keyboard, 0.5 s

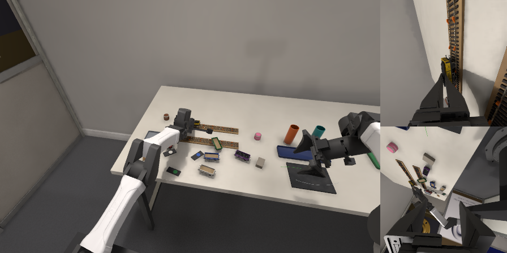R 377 528 413, -69 67 28, -13 26 -96, 75. L 18 666 796, 7 45 89, -10 89 -44, 6. Camera 714, 0 66 75, 100 0 0

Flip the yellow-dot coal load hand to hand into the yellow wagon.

L> d1 r4 w2 i1 z15
